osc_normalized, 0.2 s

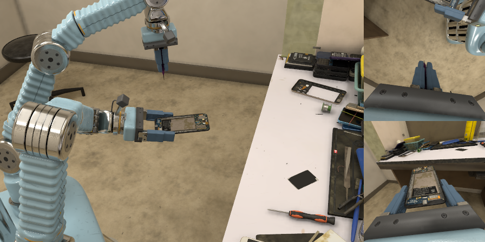R 465 -46 18, 91 -37 -21, -37 -93 1, 75. L 527 118 108, 0 -1 -100, -97 24 0, 7. Camera 166 -832 695, 31 72 -62, 90 -44 -6

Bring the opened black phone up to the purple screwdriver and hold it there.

[-0.079, 0.266, -0.004, -0.003, -0.011, 0.170, -0.38, 0.000, 0.000, 0.000, 0.000, 0.000, 0.000, 1.00]
